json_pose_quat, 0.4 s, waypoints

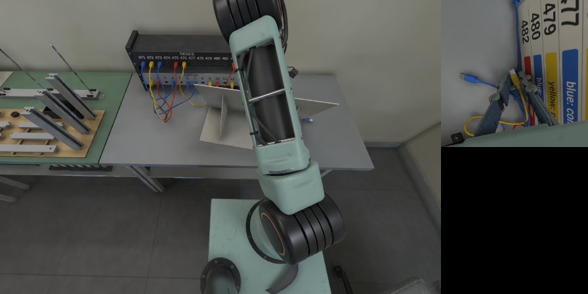R 540 -66 791, -13 -18 -98, -99 1 13, 22. Base. Camera -14 137 1406, 49 1 -87, 3 -100 0
{"arm": {"position": [0.540, -0.066, 0.791], "rotation": [0.109, 0.705, -0.701, 0.016], "gripper": 0.022}, "base": [0.000, 0.000, 0.000]}

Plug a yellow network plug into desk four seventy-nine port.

{"arm": {"gripper": 0.000}}
